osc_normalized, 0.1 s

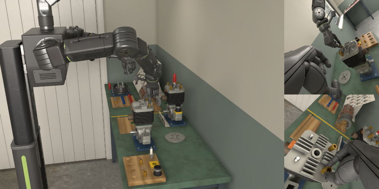R 515 -26 238, -5 -17 -98, 22 96 -18, 2, tips 11 28 104, 15 48 105, 6 38 53, -8 35 48, -18 35 43. L 447 228 313, 12 -29 -95, -35 88 -31, 18, tips 14 -18 90, 14 -60 91, 5 -36 62, -8 -34 55, -18 -32 50. Base. Camera 229 -1392 776, 17 93 -34, 98 -18 -2

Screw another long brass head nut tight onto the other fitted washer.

[0.003, -0.002, 0.002, -0.018, 0.015, -0.295, 1.00, 0.000, 0.000, 0.000, -0.002, 0.007, 0.005, 0.000, 0.000, 0.000, 0.000, 0.000, 0.000, 0.000, 0.000, 0.000, 0.000, 0.003, -0.001, 0.000, 0.000, 0.000, 0.54, 0.000, 0.000, 0.000, 0.000, 0.000, 0.000, 0.000, 0.000, 0.000, 0.000, 0.000, 0.000, 0.000, 0.000, 0.000, 0.000, 0.000, 0.000]
